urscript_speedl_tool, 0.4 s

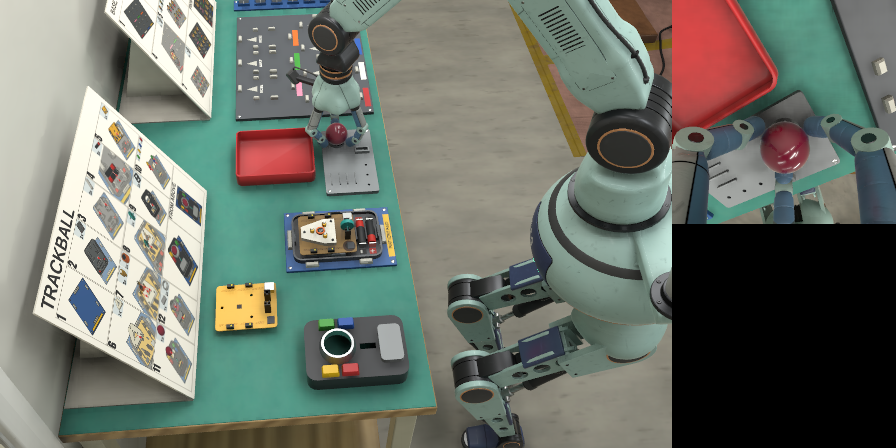R 6 943 995, 1 100 0, 83 -1 56, 42, tips 0 -28 146, 25 15 146, -25 14 146. Base. Camera 972, 0 78 63, 100 -1 0

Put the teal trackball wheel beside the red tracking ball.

speedl(in_tool([0.000, 0.000, 0.000, 0.00, 0.00, 0.00]), a=5)
rq_move(160)
set_thumb([0.000, -0.010, 0.000])
set_index([0.008, 0.004, 0.000])
set_middle([-0.004, 0.002, 0.000])
set_base([0.000, 0.000, 0.000])
